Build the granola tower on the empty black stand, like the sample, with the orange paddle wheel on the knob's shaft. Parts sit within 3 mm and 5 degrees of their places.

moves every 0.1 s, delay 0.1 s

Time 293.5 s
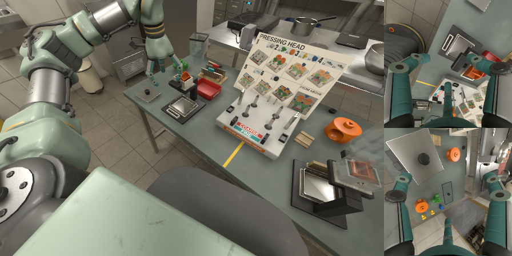C552 R626532273535583543589456513142t500418647i571541647m429541647e638527205 L475585376505600505468497595080t500548646i541476646m458476646e413548339 E527552

B494517487
B492522483
B491526480
B489530477
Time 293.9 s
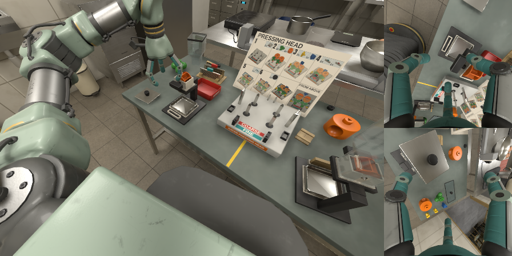C552 R626532273535583543589456513142t500418647i571541647m429541647e639526206 L475585376505600505468497595080t500548646i541476646m458476646e413548338 E527552

B489534474
B487538470
B486542467
B484546464
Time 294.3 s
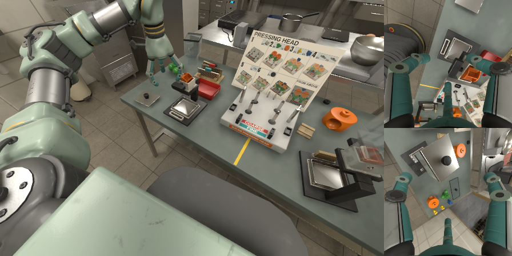C552 R626532273535583543589456513142t500418647i571541647m429541647e640527207 L475585376505600505468497595080t500548646i541476646m458476646e414548338 E527552

B484550462
B483553459
B482557457
B481560454
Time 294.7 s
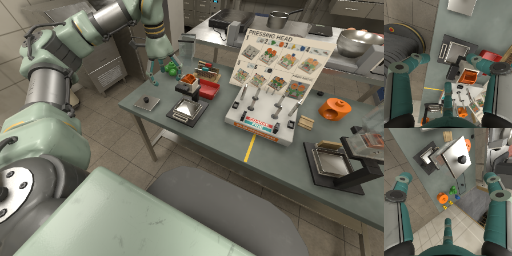C552 R626531273535583543589456513142t500418647i571541647m429541647e641527207 L475585376505600505468497595080t500548646i541476646m458476646e415548338 E527552

B480563451
B479565449
B478567448
B478569447
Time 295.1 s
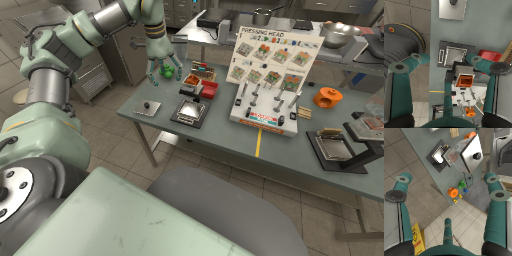C552 R626531273535583543589456513142t500418647i571541647m429541647e642527208 L475585376505600505468497595080t500548646i541476646m458476646e415548338 E527552

B478572445
B478574443
B477575442
B476576441
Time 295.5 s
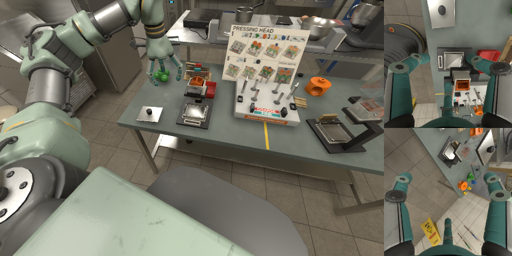C552 R626531273535583543589456513142t500418647i571541647m429541647e642527208 L475585376505600505468497595080t500548646i541476646m458476646e415548338 E527552

B476577440
B476578440
B476579440
B476579440
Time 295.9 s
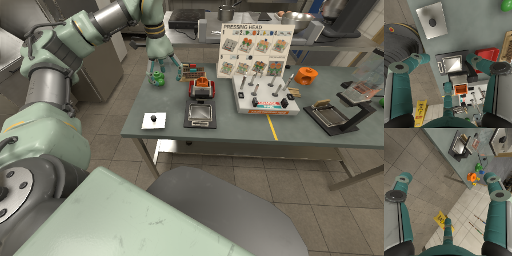C552 R626531273535583543589456513142t500418647i571541647m429541647e643527208 L475585376505600505468497595080t500548646i541476646m458476646e416548338 E527552

B476579439
B476578439
B476578440
B476576441
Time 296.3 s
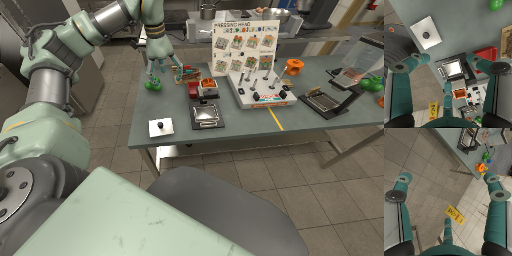C552 R626531273535583543589456513142t500418647i571541647m429541647e643527208 L475586376505600505468497595080t500548646i541476646m458476646e416548337 E527552

B477575442
B477574443
B478573444
B478571446
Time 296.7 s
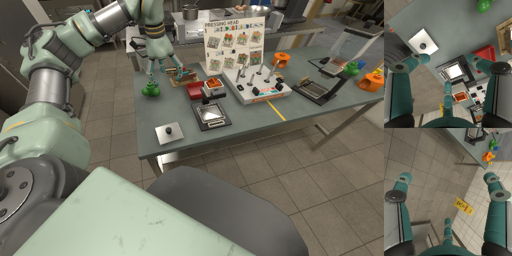C552 R626531273535583543589456513142t500418647i571541647m429541647e643527208 L475585376505600505468497595080t500548646i541476646m458476646e416548338 E527552

B479568447
B479566449
B480563451
B480560454
